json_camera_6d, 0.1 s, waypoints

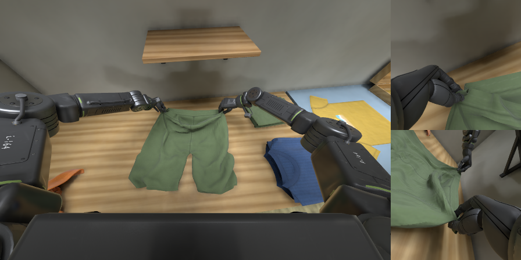R 152 -98 734, -14 39 91, -95 -30 -1, 0, tips 16 37 104, 19 49 106, 2 41 107, -10 38 102, -24 40 92. L -174 -113 731, 42 50 76, 13 79 -59, 0, tips 14 -32 105, 18 -42 105, 3 -40 105, -10 -38 102, -23 -40 91. Base. Head 0 55. Camera 642, 0 -57 -82
{"right": {"position": [0.152, -0.098, 0.734], "rotation": [-0.271, 0.871, -0.409, -0.953, -0.303, -0.015], "gripper": 0.000, "thumb": [0.016, 0.037, 0.104], "index": [0.019, 0.049, 0.106], "middle": [0.002, 0.041, 0.107], "ring": [-0.010, 0.038, 0.102], "little": [-0.024, 0.040, 0.092]}, "left": {"position": [-0.174, -0.113, 0.731], "rotation": [0.899, -0.349, -0.265, 0.133, 0.794, -0.594], "gripper": 0.000, "thumb": [0.014, -0.032, 0.105], "index": [0.018, -0.042, 0.105], "middle": [0.003, -0.040, 0.105], "ring": [-0.010, -0.038, 0.102], "little": [-0.023, -0.040, 0.091]}, "base": [0.000, 0.000, 0.000], "head": [0.001, 0.962]}

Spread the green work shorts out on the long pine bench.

{"right": {"position": [0.153, -0.099, 0.693], "rotation": [-0.343, 0.835, -0.431, -0.922, -0.386, -0.014], "gripper": 0.000, "thumb": [0.016, 0.063, 0.091], "index": [0.017, 0.033, 0.100], "middle": [0.004, 0.031, 0.101], "ring": [-0.010, 0.039, 0.102], "little": [-0.023, 0.040, 0.092]}, "left": {"position": [-0.178, -0.112, 0.693], "rotation": [0.894, -0.349, -0.281, 0.133, 0.806, -0.577], "gripper": 0.001, "thumb": [0.016, -0.060, 0.091], "index": [0.016, -0.024, 0.097], "middle": [0.004, -0.034, 0.101], "ring": [-0.011, -0.039, 0.102], "little": [-0.023, -0.040, 0.091]}, "base": [0.000, 0.000, 0.000], "head": [0.002, 0.962]}
